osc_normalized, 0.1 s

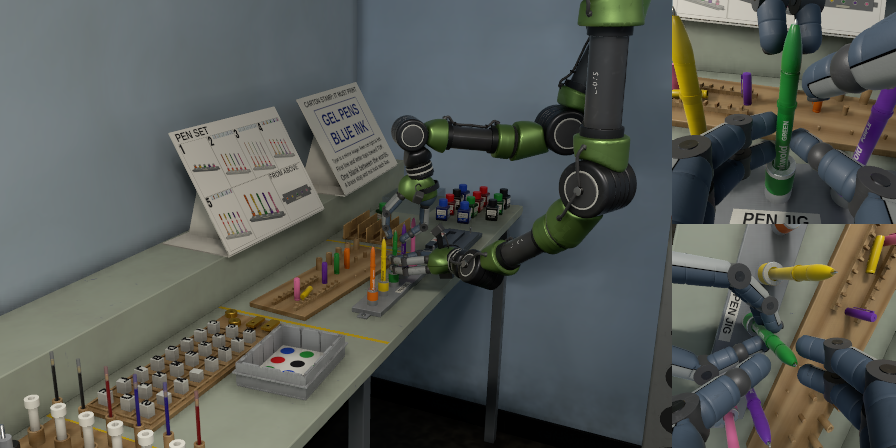R 511 41 988, 35 17 -92, 83 40 39, 18, tips 0 -18 145, 12 17 146, -12 17 146. L 507 47 925, 98 -1 -18, -1 -100 0, 7, tips 0 12 146, 12 -12 147, -12 -12 146. Base. Camera -114 1621 1545, 42 -85 -30, -90 -44 0

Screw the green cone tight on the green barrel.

[0.010, 0.004, 0.002, -0.058, 0.039, 0.329, 0.71, 0.000, 0.000, 0.000, 0.000, 0.000, 0.000, 0.000, 0.000, 0.000, 0.000, 0.000, 0.000, 0.000, 0.000, 0.000, 1.00, 0.000, 0.000, 0.000, 0.000, 0.000, 0.000, 0.000, 0.000, 0.000, 0.000, 0.000, 0.000]
